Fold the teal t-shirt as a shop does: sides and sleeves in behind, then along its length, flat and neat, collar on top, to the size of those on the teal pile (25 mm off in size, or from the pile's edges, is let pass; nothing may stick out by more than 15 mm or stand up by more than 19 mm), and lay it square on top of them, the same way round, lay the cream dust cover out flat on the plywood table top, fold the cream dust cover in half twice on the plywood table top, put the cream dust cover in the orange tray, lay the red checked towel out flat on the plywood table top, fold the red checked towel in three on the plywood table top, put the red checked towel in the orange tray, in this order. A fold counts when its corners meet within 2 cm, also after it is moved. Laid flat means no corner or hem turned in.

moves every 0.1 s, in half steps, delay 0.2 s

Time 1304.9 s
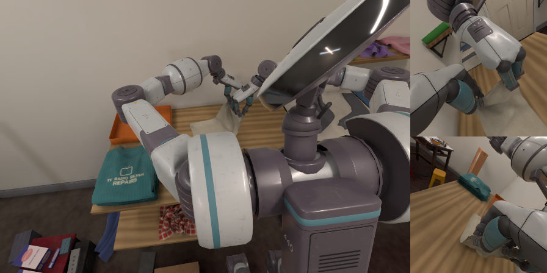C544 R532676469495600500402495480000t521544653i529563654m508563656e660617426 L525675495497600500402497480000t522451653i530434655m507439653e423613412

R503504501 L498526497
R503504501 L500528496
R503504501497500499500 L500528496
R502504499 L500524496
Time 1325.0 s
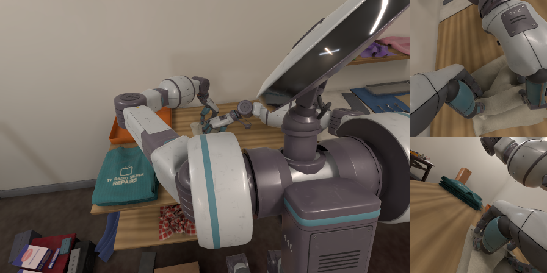C544 R491711463458591494410458488014t521540653i530575655m506575654e637657423 L485711495461591483417458463018t522461653i530423655m506423655e420619409

R492500498503500473500 L491500496510500474500
R491500500504500470500e467430544 L491500496511500471500
R494502501504500470500 L491504496512500473500
R494500501504500475500 L491502500510500476500
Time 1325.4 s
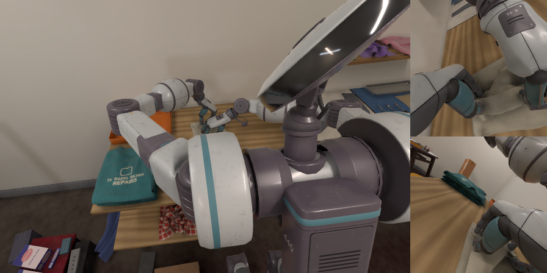C544 R490712462473596496405473487014t521540653i530575655m506575654e632646430 L484711495475596489412473461018t521461653i530423655m506423655e412624402

R496500500503500480500 L493502499508500482500
R498502501501500486500 L497500499507500487500
hold
R500500500501500497500 L500502500501500497500
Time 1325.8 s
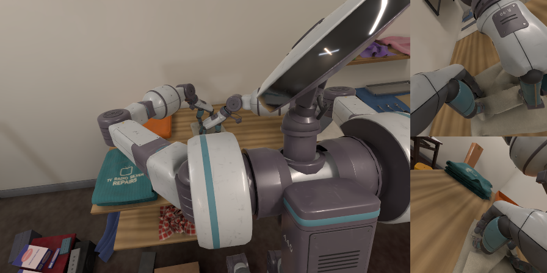C544 R490712462489599499402489486014t521540653i530575655m506575654e626638435 L483712495490599496409489460018t522461653i530423655m506423655e407628396

hold
hold
hold
hold
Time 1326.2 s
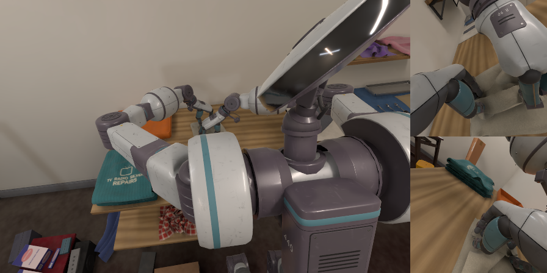C544 R490712462492600499401492486014t521540653i530575655m506575654e626638436 L483712495492600496409491460018t522461653i530423655m506423655e407629395

L502500499
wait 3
R499500498500500496500 L500502500502500495500
R497502499501500490500 L497502499504500491500
R496502500503500489500 L496504497505500488500e488510484
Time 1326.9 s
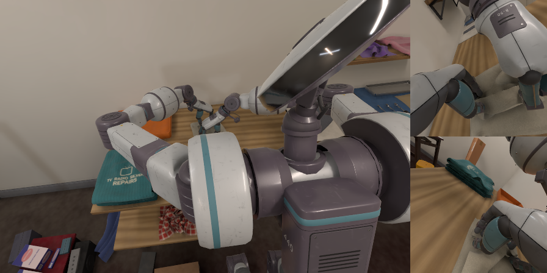C544 R490712462492600499401492486014t521540653i530575655m506575654e626637436 L484712495492600497409492460018t521461653i530423655m506423655e407629395

R496502500501500490500 L496504500505500488500
R497502499500500488500 L497506499505500488500
R500504500500502488500 L497504499505500488500
L497502499
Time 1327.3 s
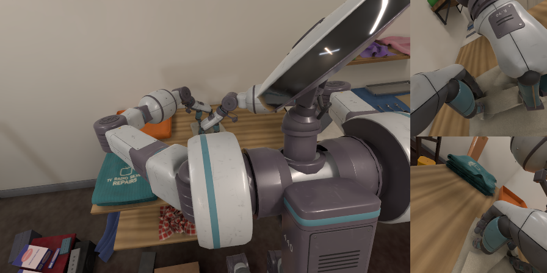C544 R490713462499600500401499486014t521540653i530575655m506575654e622634438 L483712495500600500408500460018t521461653i530423655m506423655e405632392

R499500498501500497500 L497502499503500496500
hold
R500500500
hold
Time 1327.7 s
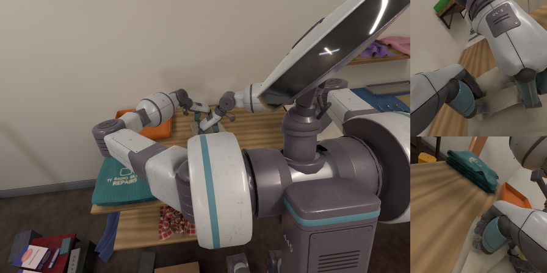C544 R490713462503600500401503487014t521540653i530575655m506575654e620633438 L483713495505600502409505460018t522461653i530423655m506423655e404633390

hold
R496500500t500502500i500497500m500498500 L497500499t500497500i500503500m500502500
R494500501t500505500i500494500m500495500 L495500498t500494500i500506500m500505500
R491500500t500505500i500494500 L492500498i500506500m500505500
R494500501t500505500i500493500m500495500 L491502496t500495500i500507500m500505500
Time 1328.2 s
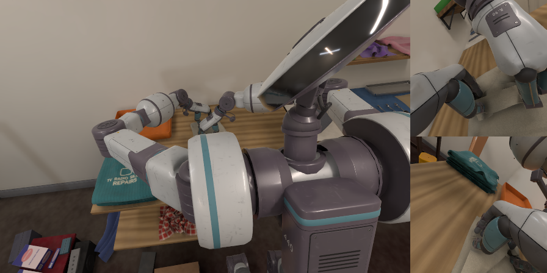C544 R489713462503600500401503487012t521541653i530573655m506574655e619633439 L483713495505600502409505460016t522460653i530424655m506424655e404633390

R496500500t500505500i500493500m500495500 Lt500495500i500507500m500505500
Ri500493499m500495500 L497500499t500495500i500507500m500505500
Rt500505500i500493499m500495500 Lt500495500i500508499m500505500
Rt500507499m500494499 Lt500495500m500506500
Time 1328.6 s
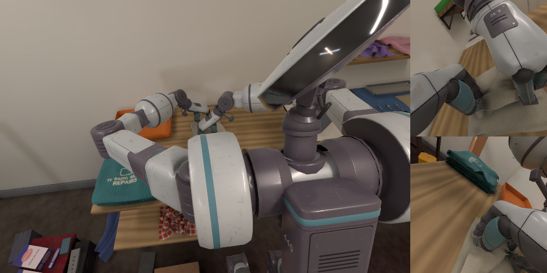C544 R488713462503600500401503487001t521546654i530566656m506568655e618633439 L482713494505600502409506460002t522454653i530433655m506430655e403633389

Rt500502499m500494499 Lt500494500m500506500
Rt502518494i499487495m500494497 Lt500496499m500503500
Rt504533487i498479491m501491495 Lt501482494i499513495m500505497
Rt506544480i498473487m501488493 Lt504468486i498522490m501509494
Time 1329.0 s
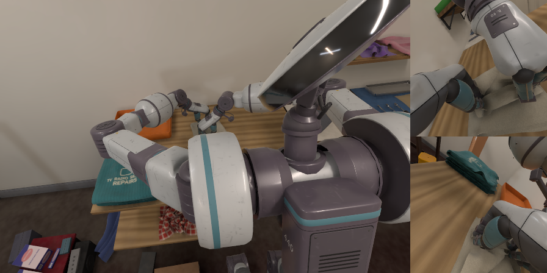C544 R488713462503600500401503487000t521545654i530563655m506563655e619633439 L482713494505600502409505460000t521452655i530435656m506437655e403633389

L500502500t505458480i497529486m501512493
Ri498480489
hold
hold
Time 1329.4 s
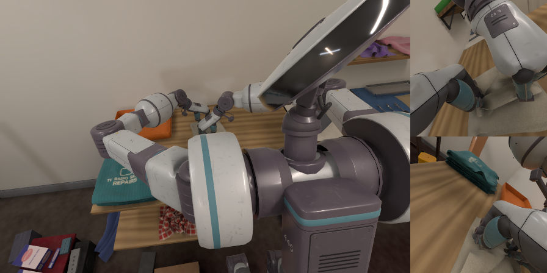C544 R488713462503600500401503487000t517550653i529555652m504562654e619633439 L482713494505600502409505460000t520449653i531437655m505439654e403633389

R500500500 L498498501
R500496500e499490503 L498496501
R498492501 L498490501
R498488501 L499486498
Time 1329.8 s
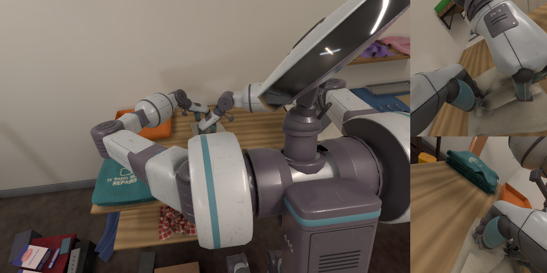C544 R488713462503600500401503487000t517550653i529556652m504563654e619632439 L482712494505600502409505460000t520449653i531437655m505439653e403633389

R497486499 L497484499500502500500
R497482499 L497482499
R497480499 L498480501498502501500
R497482499500498500500 L498480501498502501500
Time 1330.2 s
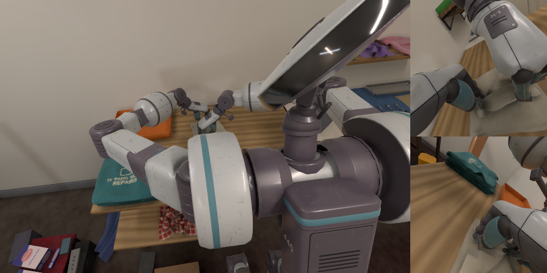C544 R488710462503600500401503487000t517550653i529556652m504563654e618631439 L481710494505600502408505461000t520449653i531437655m505439653e402632389

R498482501 L498482501e497486504
R498486501 L497486499500502500500
R500488500 L499488498
R499492498 L500490500500502500500
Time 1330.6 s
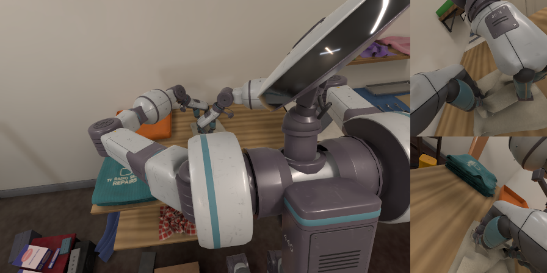C544 R487706462503600500401503486000t517550653i529556652m504563654e619629440 L481706494504600502408505462000t520448653i531437655m505439653e402630389

hold
R500500500
hold
hold
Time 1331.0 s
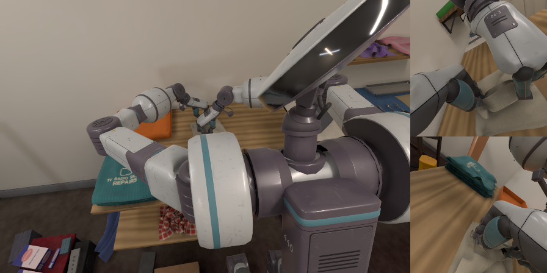C544 R487705462503600500401503486000t517550653i529556652m504563654e619629440 L481704494504600502407505463000t520448653i531437655m505439653e402629389

R500492500 L500492500501502497500
R500480500501500497500 L501480502
R500466500502498495500e495468507 L499466503503504496500
R499456498502498495500e491462509 L500456504503506496500
R502448499501496493500e493458508 L498448505502508495500
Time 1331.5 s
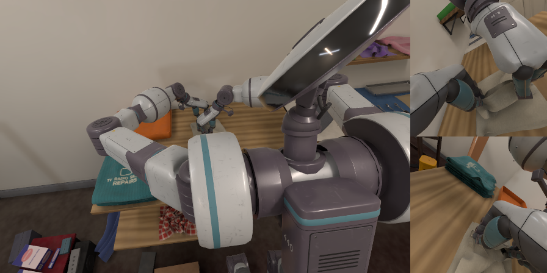C544 R487703462505600501401505486000t517550653i529556652m504563654e618626441 L481702494506600502407506463000t520448653i531437655m505439653e401629389

R503446498501496490500 L501444506501508493500
R504444500501496490500 L501446506502510492500
R506448499502496492500 L504450507502510492500
R512450500 L508452507500508496500e504484511
